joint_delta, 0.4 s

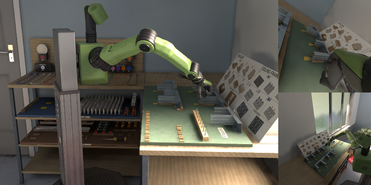R joints -38 124 88 19 104, 561 -431 77, 14 -1 -99, 90 42 13, 5, tips 18 33 106, 18 61 108, 7 44 74, -10 40 66. Torso joints 590. Base. Camera -374 -1781 579, 36 89 -28, 93 -38 0

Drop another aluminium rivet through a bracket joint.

R499502500500502499t500500500i500500500m500500500r500500500 B499500404
